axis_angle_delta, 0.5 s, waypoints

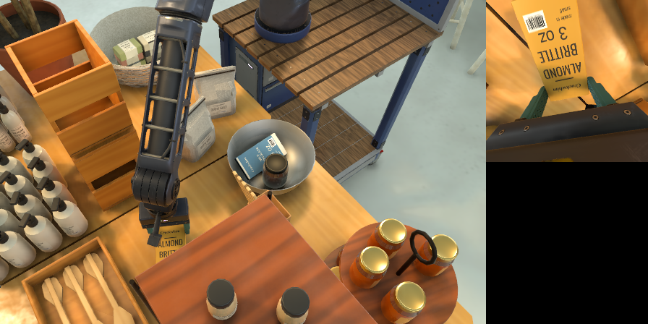R 865 367 811, 2 -1 -100, 88 -47 2, 74. Camera 973 830 1758, -33 -46 -82, -81 59 0

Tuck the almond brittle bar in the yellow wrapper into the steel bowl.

position: -17.1 -3.1 7.6; rotation: -0.30 -0.31 -0.90 34.2; gripper: 6.4
